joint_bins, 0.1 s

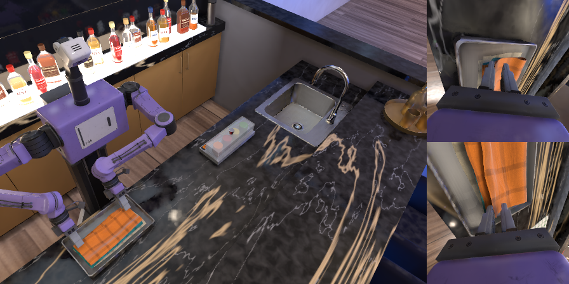R joints 114 102 57 139 36 73 -66, 436 -350 50, 55 0 -84, 84 0 55, 18. L joints 93 -1 80 101 25 105 162, 438 -118 49, 54 -1 -84, 84 0 54, 18. Torso joints 801. Base. Camera 1121 -455 1261, -40 55 -73, 75 65 8

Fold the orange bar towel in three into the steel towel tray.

129 128 132 128 135 136 121 56 129 129 131 128 134 130 124 48 128 128 128 128
